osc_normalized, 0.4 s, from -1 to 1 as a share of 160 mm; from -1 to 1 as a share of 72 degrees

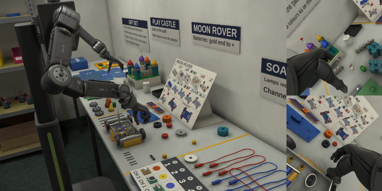R 315 -351 875, -5 -1 -100, 100 -1 -5, 24, tips 13 21 105, 20 57 106, 6 58 106, -8 33 55, -18 33 50. L 410 356 962, 0 0 -100, -98 18 0, 81, tips 13 10 103, 18 -89 104, 3 -90 105, -11 -90 102, -24 -88 86. Base. Camera -78 -1470 1451, 33 88 -35, 92 -38 -9

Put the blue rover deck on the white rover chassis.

[0.205, 0.510, 0.001, -0.002, -0.006, 0.026, 0.38, 0.000, 0.000, 0.000, 0.000, 0.000, 0.000, 0.000, 0.000, 0.000, 0.000, 0.000, 0.000, 0.000, 0.000, 0.000, 0.000, 0.002, -0.001, 0.000, 0.000, 0.000, -1.00, 0.000, 0.000, 0.000, 0.000, 0.000, 0.000, 0.000, 0.000, 0.000, 0.000, 0.000, 0.000, 0.000, 0.000, 0.000, 0.000, 0.000, 0.000]
